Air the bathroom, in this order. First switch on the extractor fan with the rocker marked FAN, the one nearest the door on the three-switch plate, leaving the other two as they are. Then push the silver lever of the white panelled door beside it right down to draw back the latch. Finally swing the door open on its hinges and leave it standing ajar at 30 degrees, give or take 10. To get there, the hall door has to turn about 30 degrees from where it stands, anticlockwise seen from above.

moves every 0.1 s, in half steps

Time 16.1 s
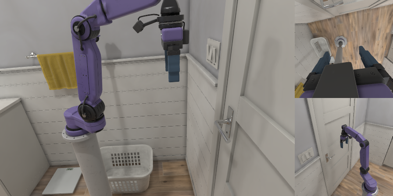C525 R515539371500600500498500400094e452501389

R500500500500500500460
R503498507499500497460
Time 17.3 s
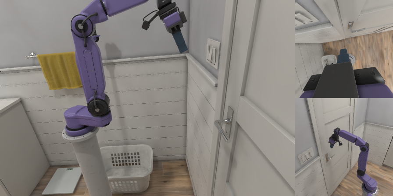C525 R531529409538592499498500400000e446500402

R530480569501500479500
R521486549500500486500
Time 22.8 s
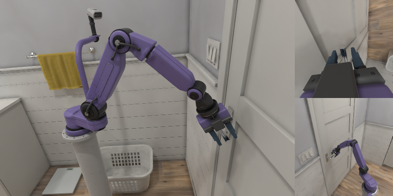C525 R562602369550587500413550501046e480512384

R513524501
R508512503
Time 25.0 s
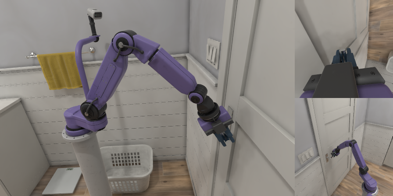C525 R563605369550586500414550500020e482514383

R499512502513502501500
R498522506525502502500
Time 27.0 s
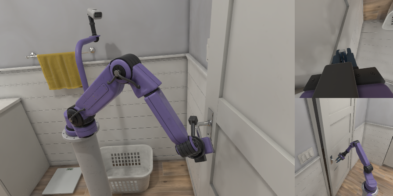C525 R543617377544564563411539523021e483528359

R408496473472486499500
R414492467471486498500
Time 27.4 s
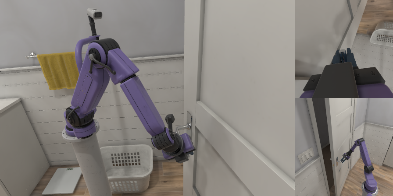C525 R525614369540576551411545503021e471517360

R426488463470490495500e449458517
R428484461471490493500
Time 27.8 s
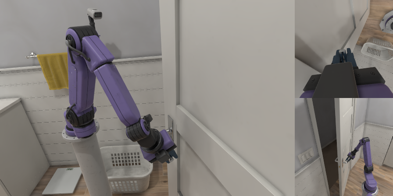C525 R509610360541583537415549482020e457508363

R425482455472488492500e443472526
R421482452475488491500e443478523
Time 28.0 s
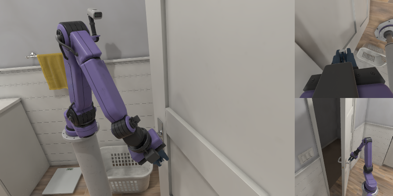C525 R501607355542585531418550472020e451505366

R422484451477488492500e444484517
R431488456484490495500e459490509
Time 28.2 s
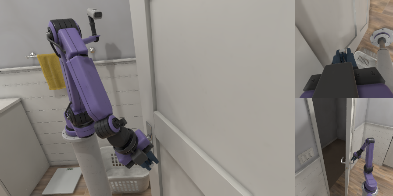C525 R493606350543587526422550462020e445503368

R444494465492492497500e476496501
R463498476497496498500e490500496
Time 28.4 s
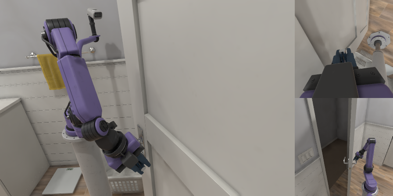C525 R487605346543587526424550458020e442503368

R476500485500500500500
hold
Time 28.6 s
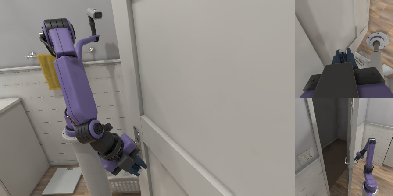C525 R485605345543587526425550457020e441503367

R497502498
hold
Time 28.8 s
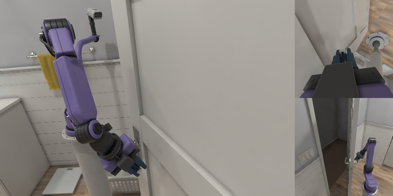C525 R485605345543587526425550457020e441503367

hold
hold
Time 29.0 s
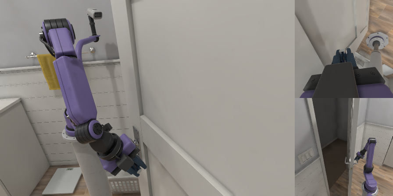C525 R485605345543587526425550457020e441503367

R500500500502504501526
hold
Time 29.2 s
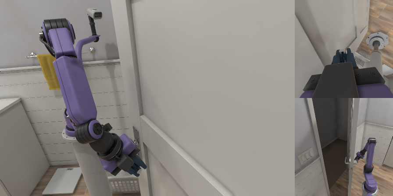C525 R485605345543587526425550457020e441503367

hold
hold
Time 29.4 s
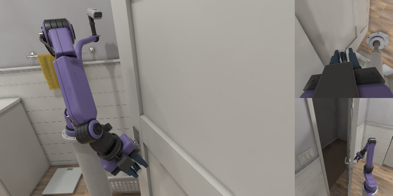C525 R485605345543586526424550458045e441503367

hold
hold
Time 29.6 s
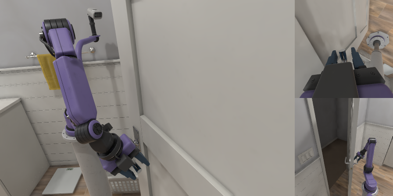C525 R485605345543587526424550459046e441503367

R498498499
R495490497
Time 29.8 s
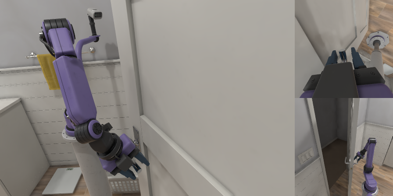C525 R485605345543587526424550459046e441503367

R486478491
R476462485
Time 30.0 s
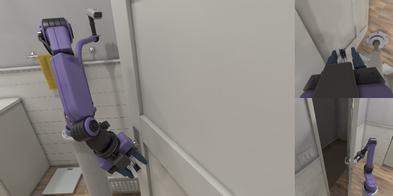C525 R483601344543587526424550459046e440502369

R465448478500500500540e478492535
R452440472500500500540e481492538
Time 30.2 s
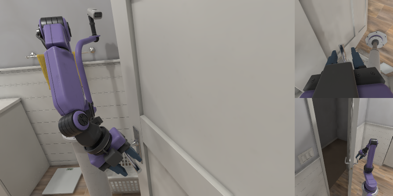C525 R479595341543587526424550459046e437501373

R445442467500500500540e482494529
R445454467500500500537e487498513
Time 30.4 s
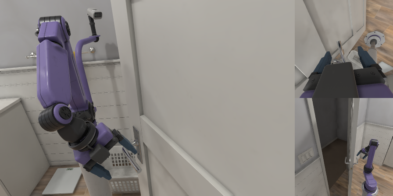C525 R472589337543587525424550459086e435501376

R452470472e489500502
R467484481e495500497
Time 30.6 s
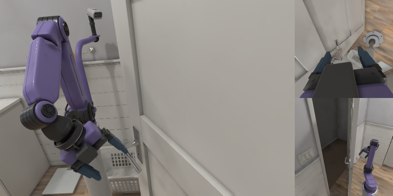C525 R467586335543587525424550459086e434500376

R480494490
R493498496
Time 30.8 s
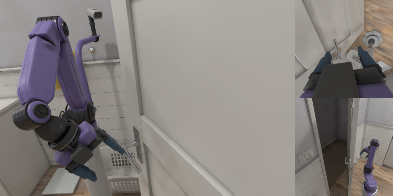C525 R466586334543587526424550459086e433500376

R498500499
hold
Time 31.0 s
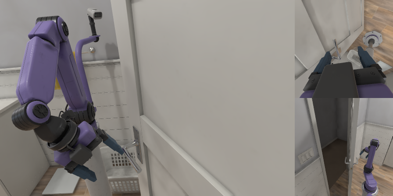C525 R466586334543587526424550459088e433500376

hold
hold
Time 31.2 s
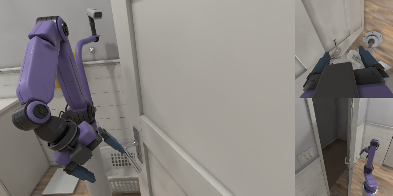C525 R466586334543587526424550459094e433500376

hold
hold
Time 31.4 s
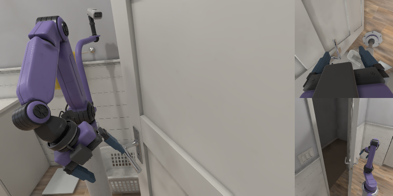C525 R466586334543587526424550459094e433500376

hold
hold
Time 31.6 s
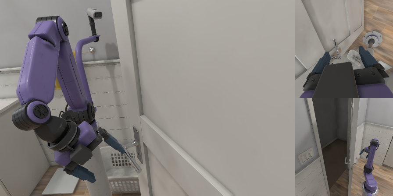C525 R466586334543587526424550459094e433500376

hold
hold
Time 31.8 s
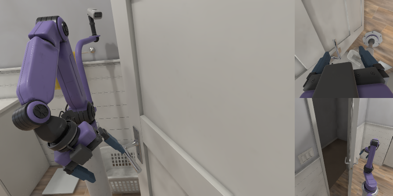C525 R466586334543587526424550459094e433500376

hold
hold
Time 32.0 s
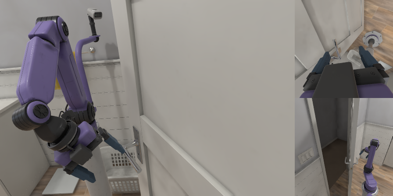C525 R466586334543587526424550459094e433500376

hold
hold
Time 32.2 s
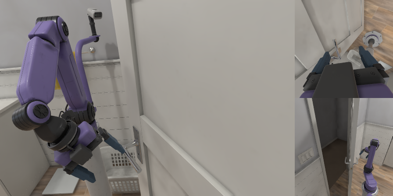C525 R466586334543587526424550459094e433500376

hold
hold
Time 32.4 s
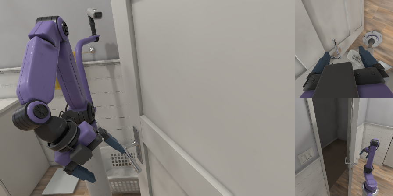C525 R466586334543587526424550459094e433500376

hold
hold
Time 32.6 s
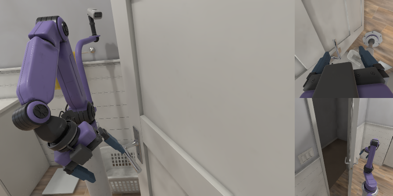C525 R466586334543587526424550459094e433500376

hold
hold
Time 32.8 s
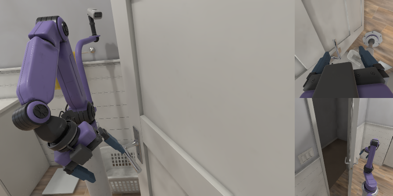C525 R466586334543587526424550459094e433500376

hold
hold
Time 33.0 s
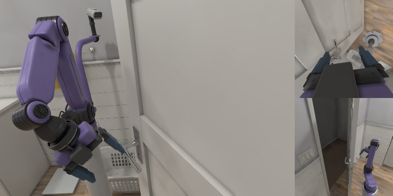C525 R466586334543587526424550459094e433500376

done
